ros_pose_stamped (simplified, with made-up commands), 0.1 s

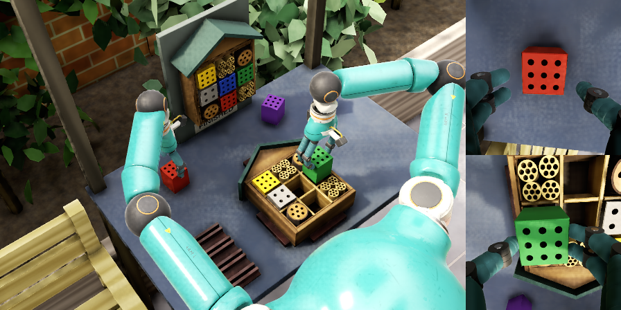R 397 -226 145, -1 1 -100, 1 100 1, 49, tips 0 -33 145, 12 32 147, -12 32 146. L 659 68 96, 1 -6 -100, -100 -9 -1, 71, tips 0 45 145, 12 -44 146, -12 -44 146. Base. Camera -215 451 1222, 54 -36 -76, -61 -79 -5
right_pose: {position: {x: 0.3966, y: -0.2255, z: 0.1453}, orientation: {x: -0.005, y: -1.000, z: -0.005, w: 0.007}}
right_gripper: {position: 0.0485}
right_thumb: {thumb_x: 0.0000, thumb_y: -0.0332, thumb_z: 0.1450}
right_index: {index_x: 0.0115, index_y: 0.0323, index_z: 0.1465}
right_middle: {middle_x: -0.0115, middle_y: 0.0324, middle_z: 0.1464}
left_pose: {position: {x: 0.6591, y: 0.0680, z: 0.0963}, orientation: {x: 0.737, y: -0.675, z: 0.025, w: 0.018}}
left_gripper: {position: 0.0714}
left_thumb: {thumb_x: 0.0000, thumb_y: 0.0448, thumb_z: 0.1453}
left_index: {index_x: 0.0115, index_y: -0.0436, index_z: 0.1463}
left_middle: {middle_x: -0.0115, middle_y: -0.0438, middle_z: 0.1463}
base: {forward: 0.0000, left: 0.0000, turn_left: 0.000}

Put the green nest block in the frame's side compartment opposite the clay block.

right_pose: {position: {x: 0.3964, y: -0.2259, z: 0.1327}, orientation: {x: -0.005, y: -1.000, z: -0.005, w: 0.007}}
right_gripper: {position: 0.0340}
right_thumb: {thumb_x: 0.0000, thumb_y: -0.0162, thumb_z: 0.1404}
right_index: {index_x: 0.0115, index_y: 0.0175, index_z: 0.1435}
right_middle: {middle_x: -0.0115, middle_y: 0.0193, middle_z: 0.1437}
left_gripper: {position: 0.0718}
left_thumb: {thumb_x: 0.0000, thumb_y: 0.0450, thumb_z: 0.1453}
left_index: {index_x: 0.0115, index_y: -0.0439, index_z: 0.1463}
left_middle: {middle_x: -0.0115, middle_y: -0.0441, middle_z: 0.1463}
